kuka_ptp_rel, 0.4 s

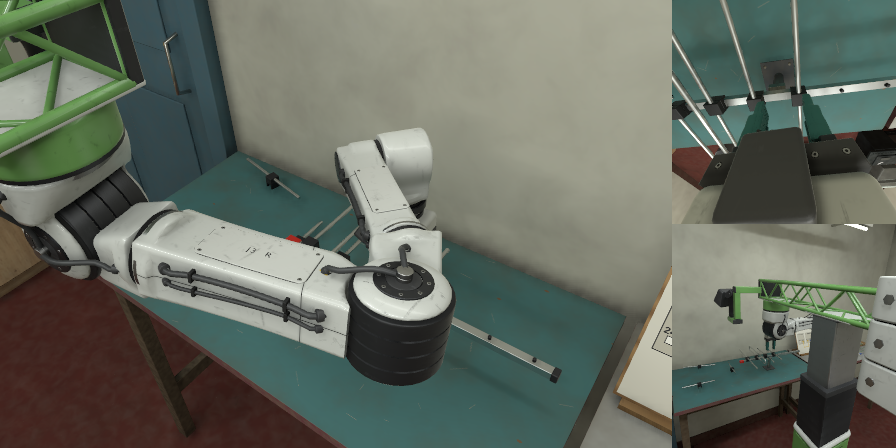R joints 82 89 -101 129 82 -83 45, 711 -190 970, 0 0 -100, 6 -100 0, 50. Torso joints 457. Base. Camera 124 -540 1656, 58 49 -65, 60 -80 -5

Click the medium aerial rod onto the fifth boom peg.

PTP_REL {A1 -11.93, A2 1.92, A3 3.37, A4 -0.24, A5 4.01, A6 -1.37, A7 -0.56}
